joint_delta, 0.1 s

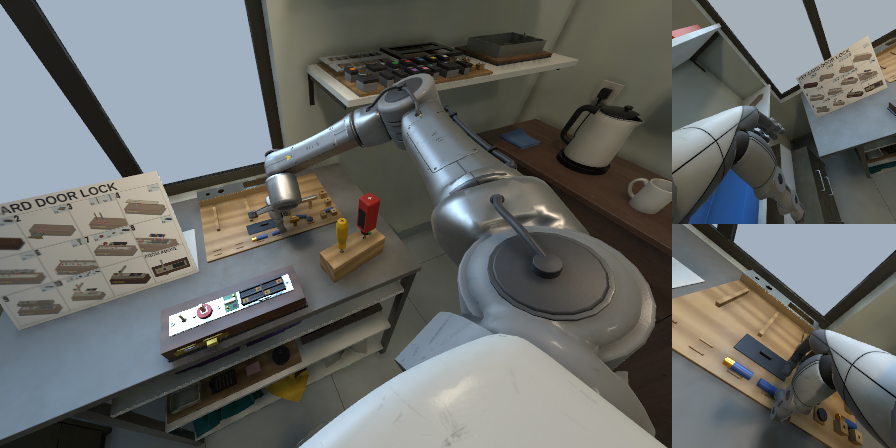R joints 77 56 -99 85 -130 48 -95, 693 -278 48, -1 0 -100, 97 -25 0, 11, tips 16 31 122, 18 69 123, 6 47 80, -11 43 71. L joints -16 86 59 129 95 -95 32, 405 514 466, 0 0 -100, -100 0 0, 104, tips 9 10 133, 25 -112 135, 7 -113 135, -11 -113 131. Torso joints 722. Base. Head -39 46. Camera 117 -49 662, 54 -44 -72, -63 -78 0

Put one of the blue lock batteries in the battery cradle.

R500500501502496501503497t500502500i500498500m500500500r500500499 B500500500
